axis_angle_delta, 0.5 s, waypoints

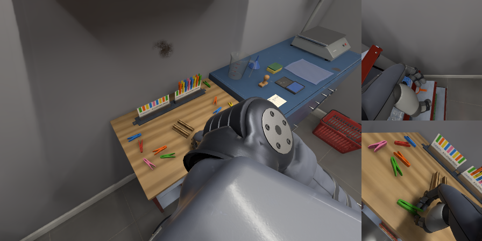R 195 -397 16, 1 6 -100, 98 -18 0, 15, tips 15 31 124, 24 61 125, 6 62 125, -10 40 66, -22 39 59. L 551 350 211, 0 0 -100, -98 -19 0, 36, tips 15 -21 124, 24 -72 125, 6 -73 125, -10 -40 66, -21 -39 60. Base. Head -58 52. Camera 90 -64 664, 33 -53 -79, -85 -53 0

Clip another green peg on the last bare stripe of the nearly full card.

right position: 5.2 -2.8 6.8; rotation: -0.35 0.10 -0.93 1.9; gripper: 0.0; thumb: 0.3 2.9 -1.1; index: -0.2 -1.3 -0.5; middle: -0.1 -1.2 -0.5; ring: 0.0 0.0 -0.5; little: 0.1 0.1 -0.5
left position: 0.0 0.0 0.0; gripper: 3.6; thumb: 0.0 0.1 0.0; index: 0.0 0.0 0.0; middle: 0.0 0.0 0.0; ring: 0.0 0.0 0.0; little: 0.0 0.0 0.0
base: 0.0 0.0 0.0
